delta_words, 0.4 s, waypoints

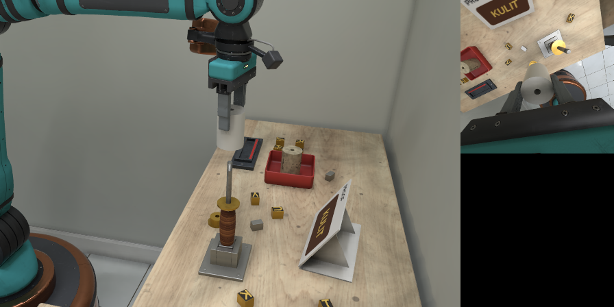R 14 331 786, 0 100 1, -43 0 -90, 53. Camera 614, 2 46 89, 100 -3 0

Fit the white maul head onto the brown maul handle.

R left 1 up 25 near 79 cw 7 close 10
